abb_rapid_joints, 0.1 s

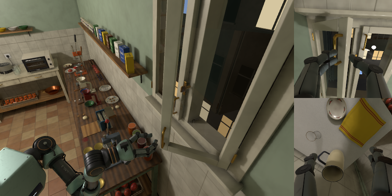R joints 57 0 59 0 -116 -90, 657 -241 251, 0 0 -100, 0 100 0, 126, tips 0 -75 146, 12 74 147, -12 74 147. L joints 57 -17 108 -58 -75 -83, 633 318 679, 74 67 0, -67 74 0, 28, tips 0 23 145, 12 -22 147, -12 -22 147. Torso joints 886. Camera 744 -88 1204, -24 77 -59, 96 29 -2
T_ROB_R: MoveAbsJ [57.3,0.0,58.8,-0.1,-116.0,-90.0], vmax, fine, tool0;
T_ROB_R: g_MoveTo 126.1;
T_ROB_R: Set_thumb [0.0,-74.9,145.6];
T_ROB_R: Set_index [11.5,73.6,146.7];
T_ROB_R: Set_middle [-11.5,73.6,146.7];
T_ROB_L: MoveAbsJ [57.3,-16.8,108.3,-58.3,-75.4,-83.2], vmax, fine, tool0;
T_ROB_L: g_MoveTo 27.9;
T_ROB_L: Set_thumb [0.0,23.1,145.5];
T_ROB_L: Set_index [11.5,-22.2,146.9];
T_ROB_L: Set_middle [-11.5,-21.6,146.8];
Set_torso [885.9];

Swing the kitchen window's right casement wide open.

T_ROB_R: MoveAbsJ [57.5,-0.1,58.4,-0.2,-115.8,-90.0], vmax, fine, tool0;
T_ROB_L: MoveAbsJ [56.0,-3.7,116.8,-38.6,-83.2,-87.0], vmax, fine, tool0;
T_ROB_L: g_MoveTo 28.0;
T_ROB_L: Set_thumb [0.0,23.3,145.4];
T_ROB_L: Set_index [11.5,-22.4,146.9];
T_ROB_L: Set_middle [-11.5,-21.8,146.7];
